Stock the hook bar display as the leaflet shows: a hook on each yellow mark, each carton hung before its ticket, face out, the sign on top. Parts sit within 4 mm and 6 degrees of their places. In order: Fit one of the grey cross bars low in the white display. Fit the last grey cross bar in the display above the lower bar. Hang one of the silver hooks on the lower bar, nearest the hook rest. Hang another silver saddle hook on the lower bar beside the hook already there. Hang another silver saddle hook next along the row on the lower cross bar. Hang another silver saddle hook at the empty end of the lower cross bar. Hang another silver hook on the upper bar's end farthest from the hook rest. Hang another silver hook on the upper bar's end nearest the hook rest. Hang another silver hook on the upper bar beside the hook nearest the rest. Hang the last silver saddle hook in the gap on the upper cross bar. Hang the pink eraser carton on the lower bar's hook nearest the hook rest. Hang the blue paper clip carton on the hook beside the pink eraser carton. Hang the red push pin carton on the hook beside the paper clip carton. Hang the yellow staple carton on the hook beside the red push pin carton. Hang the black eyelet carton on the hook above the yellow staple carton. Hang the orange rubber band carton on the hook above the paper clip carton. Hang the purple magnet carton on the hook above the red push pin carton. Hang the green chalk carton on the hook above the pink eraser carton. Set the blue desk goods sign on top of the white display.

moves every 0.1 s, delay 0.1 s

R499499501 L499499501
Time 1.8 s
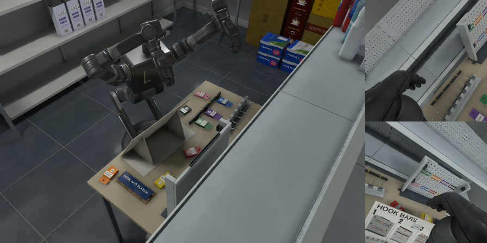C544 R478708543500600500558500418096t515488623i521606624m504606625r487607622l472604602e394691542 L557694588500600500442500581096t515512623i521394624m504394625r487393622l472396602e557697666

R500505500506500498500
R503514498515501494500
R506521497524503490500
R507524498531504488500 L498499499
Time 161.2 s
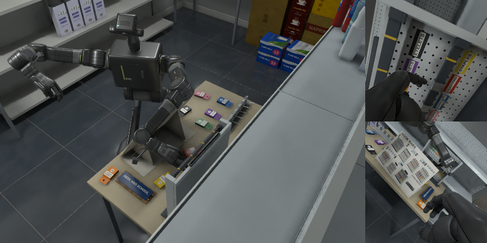C544 R341726529508600497591492459030t515537624i521583625m500583626r491533567l481534561e299711606 L496763451556582514435532569096t515509624i524399626m506396625r490460566l479461560e498710523

L479498501495496515500m500512500
L477499502495494518500t499491499i500508499m500512500
L477499504496493519500t499489500i500511500m500512500
L480499505496491519500t500487500i500512500m500512500
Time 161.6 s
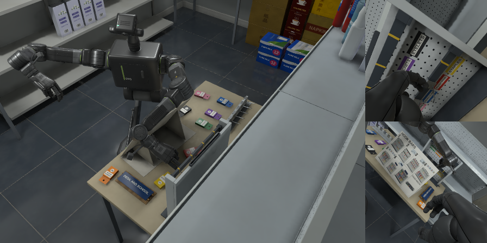C544 R341727529508600497591492459030t515537624i521583625m500583626r491533567l481534561e299711606 L486763451536593512425521563068t515494624i524411625m506411625r490460566l479461560e498710523

L482500507497490518500t500488500i500512500m500512500
L484501509498490517500t500490500i500512500m500512500
L487502511499489517500t500499500i500503500m500504500
L489502513500488517500t501493499i500504499m500504499r500500499l500500499
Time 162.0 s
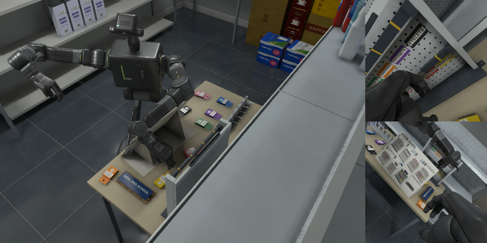C544 R341727529508600497591492459030t515537624i521583625m500583626r491533567l481534561e299711606 L478764454511599511414504552039t515480625i524427625m506426625r490460566l479461560e500710524

L492503515501487517500t500500499i500503500m500502500r501500500l501500500
L494504516502487516500t500496500i500504500m500504500r501500500
L497504518502486515500t500495499m500503499r500500499
L499504519503486515500t501481496i499508498m500509497r499500497l500499498
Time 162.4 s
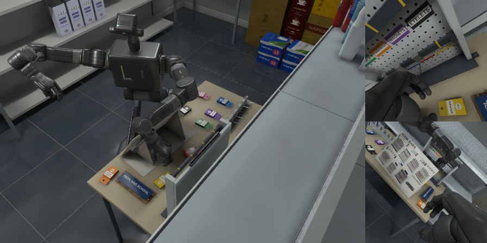C544 R341726529508600497591492459030t515537624i521583625m500583626r491533567l481534561e299711606 L473765459487598512408483535033t515478624i524430625m506430625r491460566l479461559e505711524

L502504521504486515500t500501500i500501500m500501500r499500500l499500500
L504505523504486515500t500493499i500505499m500504500r500500499l500500499e527503508
L506506524505486514500t499509502i501496501m500496502r500500502l500500501
L508506525505486514500
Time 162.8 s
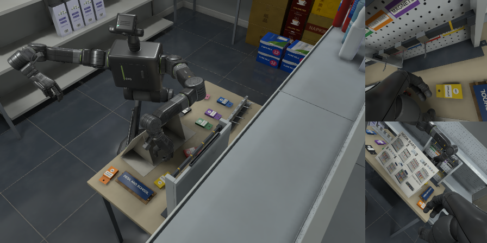C544 R341727529508600497591492459030t515537624i521583625m500583626r491533567l481534561e299711606 L473767467465593512408463516020t515469623i523434625m506434624r490460565l478461558e515713527

L510506526505485514500
L513507528505485514500
L515507529506485514500
L516507530506485514500
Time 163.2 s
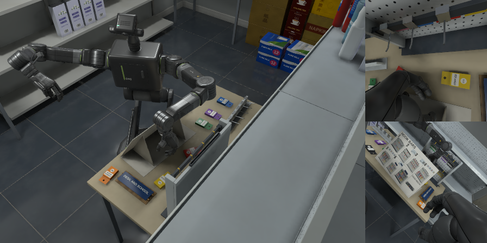C544 R341726529508600497591491459030t515537624i521583625m500583626r491533567l481534561e299711606 L476770478446584509416446495030t515475624i524431625m506431625r490460566l478461559e528716532

L517507531505486513500
L519508533505486513500
L521508533505485513500
L523509534505484513500
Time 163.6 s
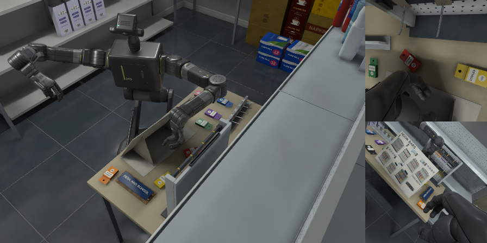C544 R341726529508600497591492459030t515537624i521583625m500583626r491533567l481534561e299711606 L482773490431572501430433475030t515476624i524430625m506431625r490460566l478461559e544722543

L525508536505484512500
L527509537505484512500
L528509538504484512500
L529509539503483511500
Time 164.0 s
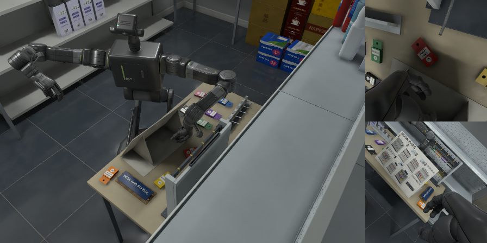C544 R341726529508600497591492459030t515537624i521583625m500583626r491533567l481534561e299711606 L492776503421560489450425456030t515476624i524430625m506431625r490460566l478461559e558727560

L531508540503483510500
L532509540503482509500
L534509541503482508500
L535509541503482507500e508507570
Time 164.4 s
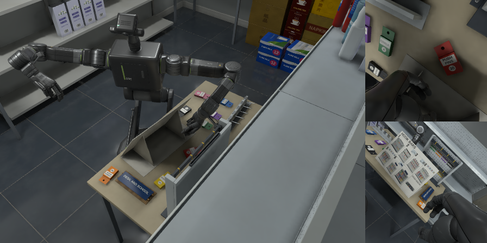C544 R342726529508600497591492459030t515537624i521583625m500583626r491533567l481534561e299711606 L504780518418549471473422444030t515476624i524430625m506431625r490460566l478461559e568731585

L537509541503481506500
L537508540504480505500
L537508539505480503500
L537507538505480501500e486502559
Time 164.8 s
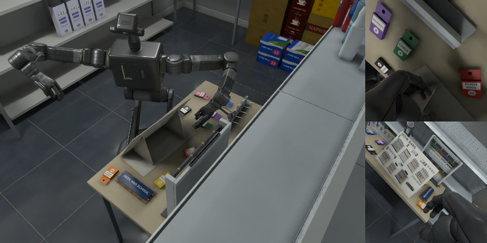C544 R342726530508600497591492459030t515537624i521583625m500583626r491533567l481534561e299711606 L519783533425545451496423436030t515476624i524430625m506431625r490460566l478461559e569733613

L537507535506481500500e484502553
L535506532507481499500
L534505529508482498500
L533504527509482497500
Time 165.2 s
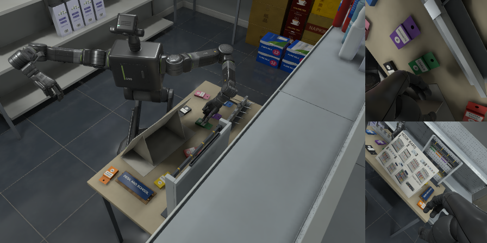C544 R342726530508600497591492459030t515537624i521583625m500583626r491533567l481534561e299712606 L534786547440549437514428431030t515476624i524430625m506431625r490460566l478461559e563734634

L531503524510482496500
L528503521511483496500e492491514
L526502517512484496500e495491509
L524501514513484496500e498490503
